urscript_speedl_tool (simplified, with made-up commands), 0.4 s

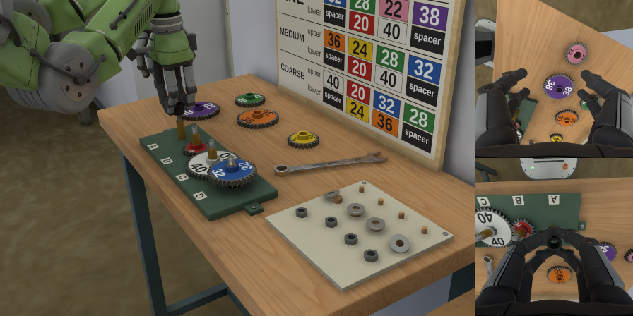R -145 375 947, 0 100 -1, -48 1 88, 0, tips 19 -5 147, 18 6 147, -18 7 146, -18 -5 146. L -187 359 1149, 0 100 0, 65 0 76, 84, tips 18 50 146, 18 -50 146, -18 -50 146, -18 50 146. Base. Camera 466, -3 47 88, 100 7 0

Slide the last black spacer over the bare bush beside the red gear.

right: speedl(in_tool([-0.001, 0.002, 0.021, 0.00, 0.00, 0.00]), a=5)
right: rq_move(255)
right: set_thumb([0.000, 0.000, 0.000])
right: set_index([0.000, 0.000, 0.000])
right: set_middle([0.000, 0.000, 0.000])
right: set_ring([0.000, 0.000, 0.000])
left: speedl(in_tool([0.013, 0.008, -0.001, 0.01, -0.01, -0.02]), a=5)
left: rq_move(84)
left: set_thumb([0.000, 0.000, 0.000])
left: set_index([0.000, 0.000, 0.000])
left: set_middle([0.000, 0.000, 0.000])
left: set_ring([0.000, 0.000, 0.000])
set_base([0.000, 0.000, 0.000])
